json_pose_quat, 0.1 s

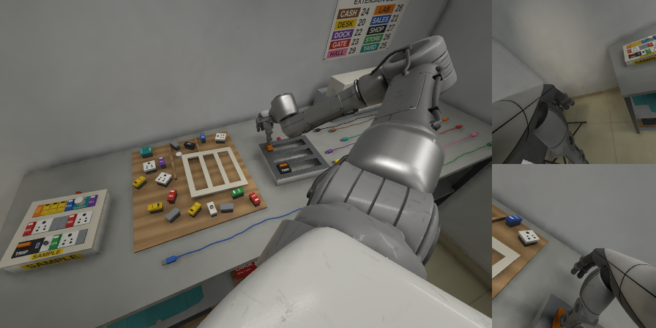R 477 -682 79, 4 -3 -100, 81 -59 5, 76, tips 11 4 134, 26 96 136, 6 97 135, -11 44 71. L 405 562 310, 0 0 -100, -100 0 0, 104, tips 9 10 133, 25 -112 135, 6 -113 135, -11 -113 131. Base. Head -52 46. Camera 100 -63 643, 42 -55 -72, -79 -61 0
{"right": {"position": [0.477, -0.682, 0.079], "rotation": [0.022, 0.892, 0.452, 0.010], "gripper": 0.076, "thumb": [0.011, 0.004, 0.134], "index": [0.026, 0.096, 0.136], "middle": [0.006, 0.097, 0.135], "ring": [-0.011, 0.044, 0.071]}, "left": {"position": [0.405, 0.562, 0.310], "rotation": [0.001, 0.707, -0.707, 0.000], "gripper": 0.104, "thumb": [0.009, 0.010, 0.133], "index": [0.025, -0.112, 0.135], "middle": [0.006, -0.113, 0.135], "ring": [-0.011, -0.113, 0.131]}, "base": [0.000, 0.000, 0.000], "head": [-0.916, 0.801]}

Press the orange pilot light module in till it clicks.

{"right": {"position": [0.476, -0.681, 0.063], "rotation": [0.023, 0.892, 0.451, 0.011], "thumb": [0.011, 0.005, 0.134], "ring": [-0.011, 0.043, 0.071]}, "left": {"position": [0.405, 0.563, 0.310]}, "head": [-0.914, 0.801]}
